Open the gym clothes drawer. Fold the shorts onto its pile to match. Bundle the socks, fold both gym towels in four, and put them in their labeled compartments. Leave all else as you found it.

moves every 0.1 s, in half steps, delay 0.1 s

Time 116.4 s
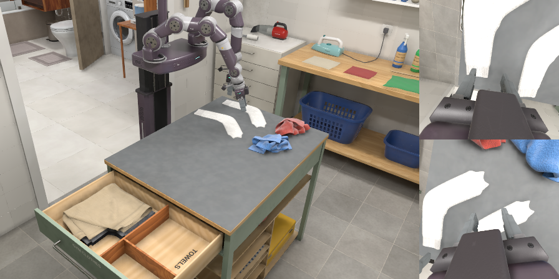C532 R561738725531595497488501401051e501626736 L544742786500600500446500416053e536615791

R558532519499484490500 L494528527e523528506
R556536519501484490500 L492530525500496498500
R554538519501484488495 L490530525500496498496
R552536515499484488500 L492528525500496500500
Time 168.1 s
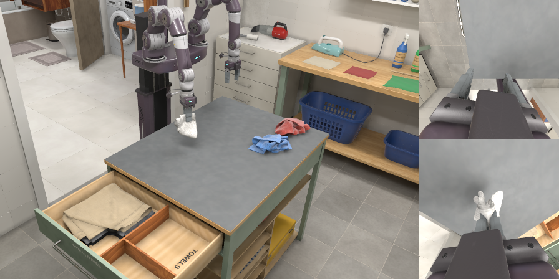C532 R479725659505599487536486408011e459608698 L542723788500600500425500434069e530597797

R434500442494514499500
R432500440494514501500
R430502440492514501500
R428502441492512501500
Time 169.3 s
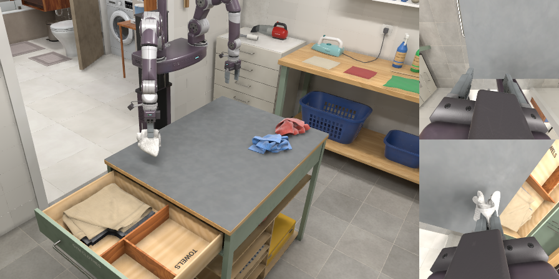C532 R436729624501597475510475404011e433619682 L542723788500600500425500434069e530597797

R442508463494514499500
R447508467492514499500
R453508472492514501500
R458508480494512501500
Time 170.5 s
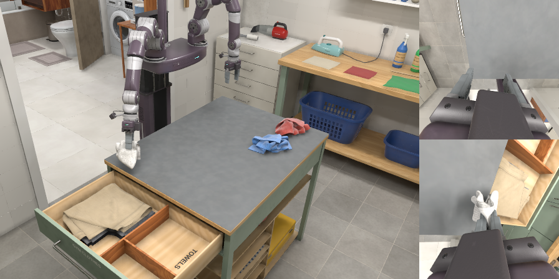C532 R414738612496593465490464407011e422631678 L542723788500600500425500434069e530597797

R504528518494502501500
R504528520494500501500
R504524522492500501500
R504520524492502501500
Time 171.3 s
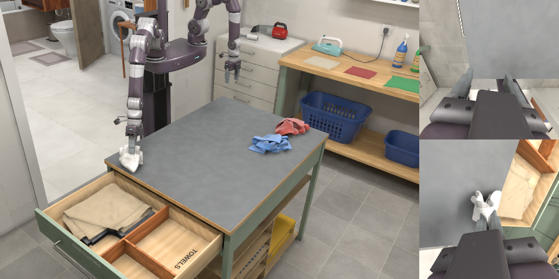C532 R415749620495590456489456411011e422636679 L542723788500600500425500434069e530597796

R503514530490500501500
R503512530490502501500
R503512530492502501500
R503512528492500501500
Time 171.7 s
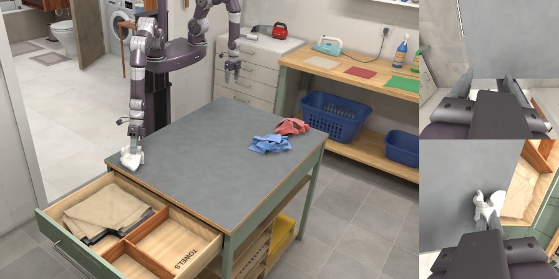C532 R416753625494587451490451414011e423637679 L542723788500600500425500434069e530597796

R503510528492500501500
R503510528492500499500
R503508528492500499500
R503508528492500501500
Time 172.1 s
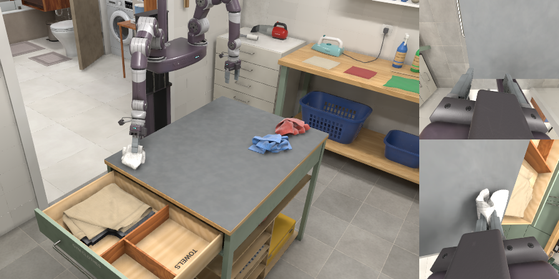C532 R416755630494584447490446416011e423639680 L542723788500600500425500434069e530597796

R503506528492502501500
R503506528492502501500
R502506526492500501500
R502506526492500501500
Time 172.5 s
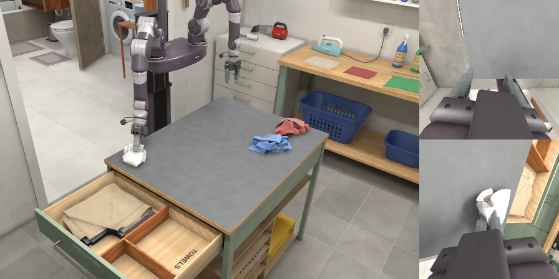C532 R417757636493581442490442419011e423642681 L542723788500600500425500434069e530597796

R502504520492500501500
R501502514
R501500508
hold
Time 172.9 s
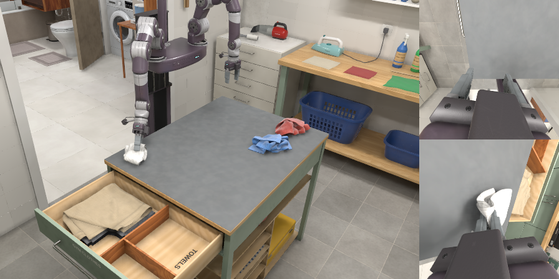C532 R418759640493579439491439422011e423644682 L542723788500600500425500434069e530597796

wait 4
R500496504
hold
R501496506
R500496504
hold
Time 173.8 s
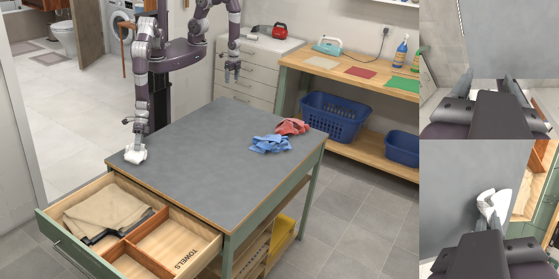C532 R418759640493579439491439421011e423644682 L542723788500600500425500434069e530597796

R500498502498500500506
hold
R500498502496500500510
R500498504496500500508
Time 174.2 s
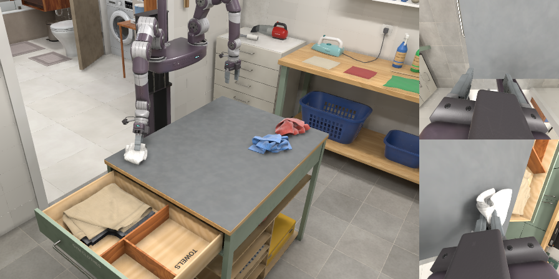C532 R418759640493579439491438422012e423644682 L542723788500600500425500434069e530597796

R501500506494500501510
R501498508494500501500
R499496508494500501512
R499496510494500501500
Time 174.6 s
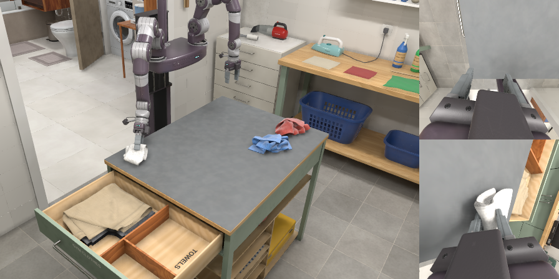C532 R418759641492577436491436424032e423645683 L542723788500600500425500434069e530597796

R501498514
R502492522500500500500
R503482530506500499503
R504474538508500499500
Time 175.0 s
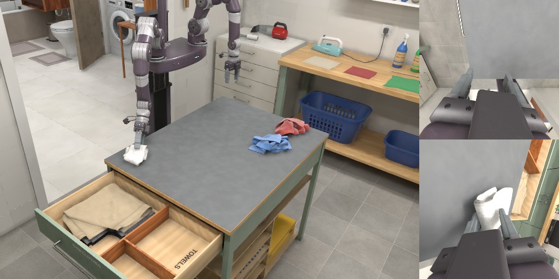C532 R418758643492575435492434425044e423646683 L542723788500600500425500434069e530597796

R504466542508500499500
R504462538508500499500
R503462530510502497504
R502464518516504497500
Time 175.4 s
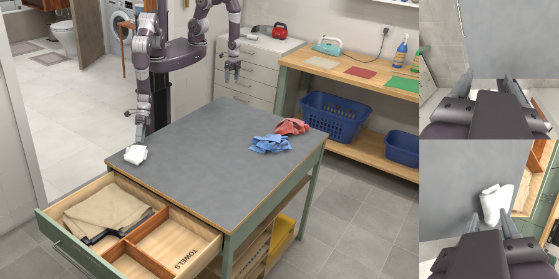C532 R419752651493579439491439422047e423637685 L542723788500600500425500434069e530597796

R499464510524506496503
R499462508528510495500
R499462508527512493500
R499460508527512493500
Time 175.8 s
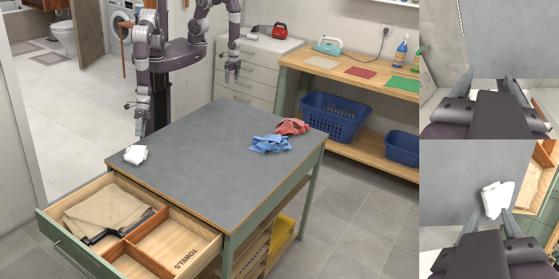C532 R419745654493587452486451414054e424625687 L542723788500600500425500434069e530597796

R499456508530510495504
R499454508530510495500
R499454508530510495500
R500460504524510496500
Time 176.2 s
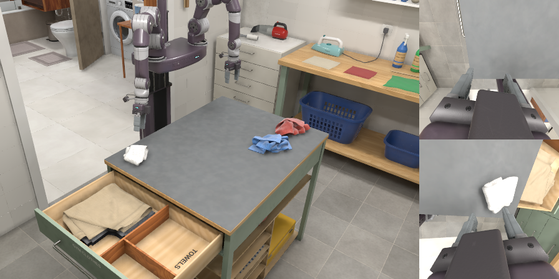C532 R419736655493595471477470407058e425613689 L542723788500600500425500434069e530597796

R502472504516506495500
R503488506
hold
hold
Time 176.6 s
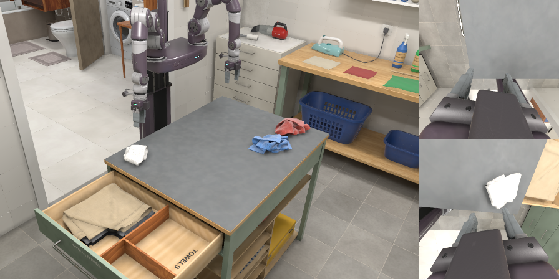C532 R419730656495598483472482406058e424606685 L542723788500600500425500434069e530597796

R498496502
hold
hold
R508494499500504498500 L500498500
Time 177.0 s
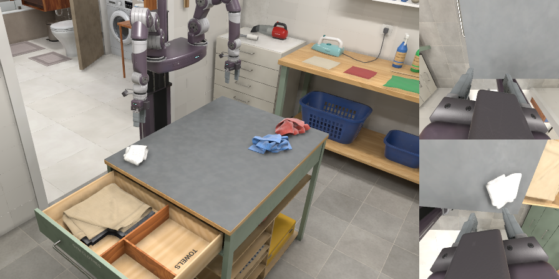C532 R419730656495598483472482406058e424606684 L542723788500600500425500434069e530597796

R518490494498506496500 L502496498500500500497
R531488491493508493500 L507496493
R539486492493508493500 L509496491
R528488497495506494500
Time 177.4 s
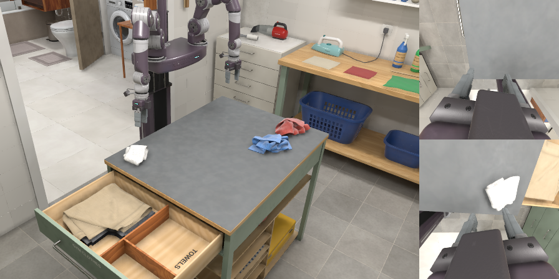C532 R423729654497598481468481407058e426606687 L543722787501600500425500434066e530597796

hold
hold
R498498502
R500498502 L500498502
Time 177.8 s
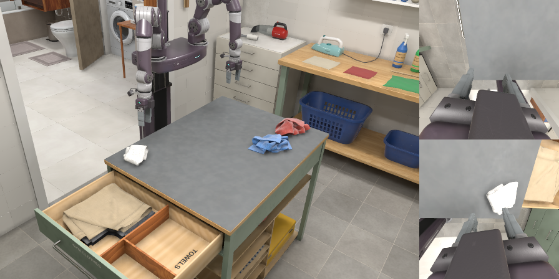C532 R427728654499598479465480408058e428605689 L544722786500600500425500434066e530597796

R520494502504502500500e513500505 L506496495
R544488500508502499500e531498507 L513494485500498500497e500500498
R564484498512504501500 L518490476e501498488
R576484499512504501500 L523490470
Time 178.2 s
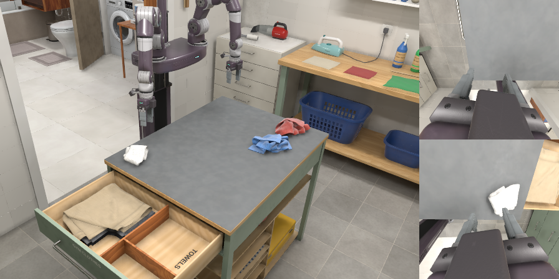C532 R431727653500598482465483408058e431605690 L545721784500600500425500434066e530597795

R589486506512504499500 L527490463500498500500
R593486509514504499500 L526488459
R596484513514504499500 L528486459498498500500
R596484517514502497500 L528486459498498500500
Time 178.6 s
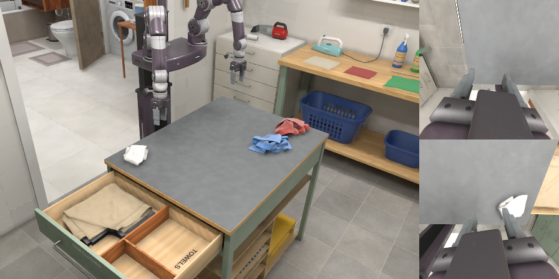C532 R448724654499600491462491408058e443605691 L550719776500600501426501433063e530597792

R593486523512502497500 L526488461
R589488526508500497500 L525488464500498500500
R585488528 L523488466
R585486532502498498500 L523488466498500500497
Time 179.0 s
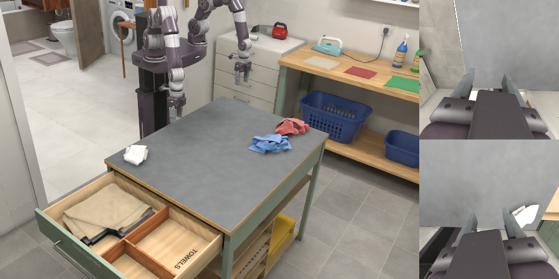C532 R468721657499600499461499408058e454605693 L556717768500600501427500432063e531598789

R586486534502496498500 L521488466498500500497
R586488536 L521488466
R586488540500496498500 L521488466500500498500
R587488546500494498500 L521488468
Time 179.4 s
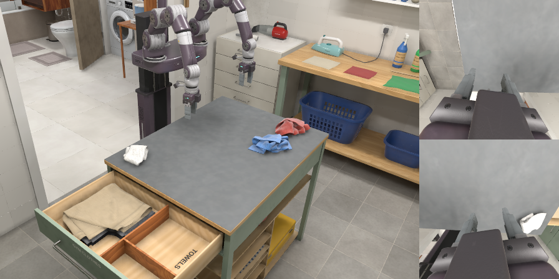C532 R486719664499600500462499407058e464604698 L561715760500600500427500431060e532599786

R587488550 L521486466
R587490552502496498500 L521486466
R586490556502496498500 L519486466
R586490560500496498500 L519488468
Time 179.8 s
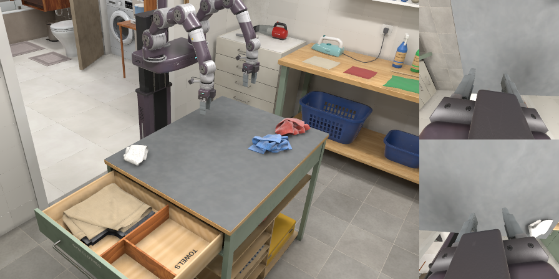C532 R504717673499600500465499406058e474605705 L565712752500600500427500432060e533601783

R574492555500496498500 L515490472
R556494543 L510492481
R533496527502498498500 L505494489
hold
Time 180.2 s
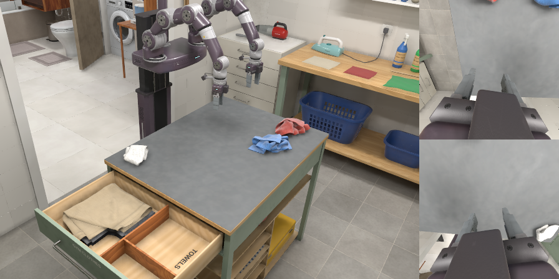C532 R520715684500600499468499405058e482606712 L569711746500600500427500432060e534603781

hold
R498498500 L498498500
hold
hold
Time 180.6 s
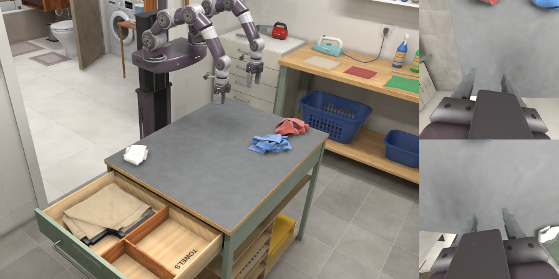C532 R521715685500600500468500405058e483606713 L569710746500600500427500432060e534604780

hold
L500498504
hold
hold
hold
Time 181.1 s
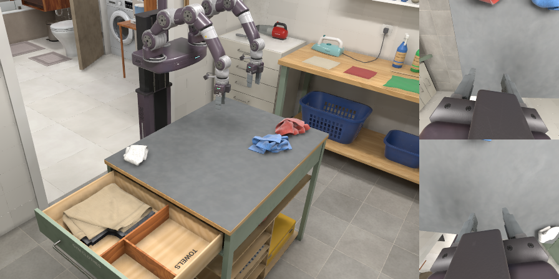C532 R521715685500600500468500405058e483606713 L570710746500600500427500432060e534604781

B504500500
B514499500
B528498500
B540497500
